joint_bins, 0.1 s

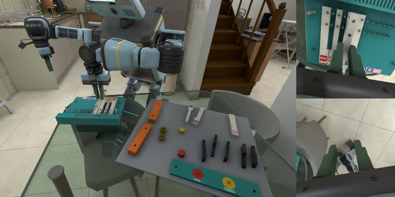R joints 138 74 -86 123 -78 101 78, 419 -352 136, -1 0 -100, -47 -88 0, 32. L joints 134 20 -92 102 -82 90 104, 480 39 89, -1 1 -100, 37 -93 -1, 11. Torso joints 266. Base. Camera 940 481 479, -77 -33 -55, -41 91 2

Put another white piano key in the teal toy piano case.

128 128 128 128 128 128 128 74 126 118 127 117 126 127 129 17 128 128 128 128
